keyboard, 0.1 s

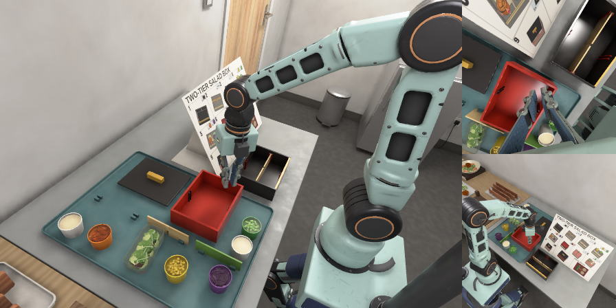R 65 565 557, 1 100 0, 94 -1 34, 13. Base. Camera 663, 8 64 76, 99 -12 0

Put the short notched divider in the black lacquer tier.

> a17 s18 q7
